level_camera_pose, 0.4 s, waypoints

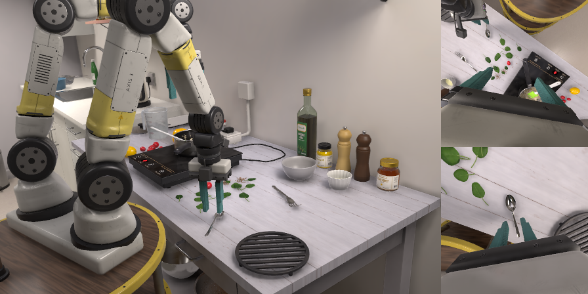R -55 520 1013, 0 100 0, 95 0 -32, 32. L -125 239 1252, 0 100 0, -80 0 60, 110. Camera 577, -2 32 95, 100 6 0
R486630503500600500595500468032 L469560563500600500420500560110

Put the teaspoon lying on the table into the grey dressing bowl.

R486640503
